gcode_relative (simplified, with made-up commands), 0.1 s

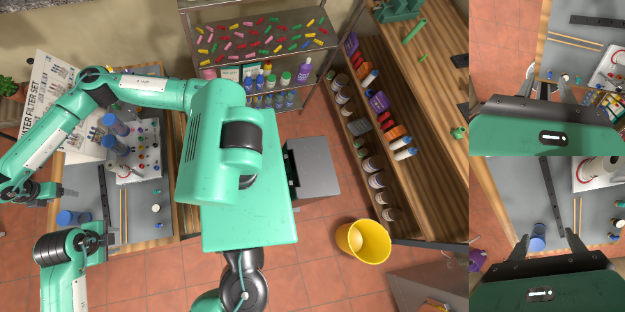R 677 -43 1101, 0 0 -100, -100 -8 0, 75. L 465 119 1130, 0 0 -100, 11 -99 0, 50. Base. Camera 73 113 1836, -2 -31 -95, -99 10 -1

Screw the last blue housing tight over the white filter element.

T1 G91 G1 X5.5 Y9.5 Z-2.5 A-0.1 B0.1 C8.6 S74.9
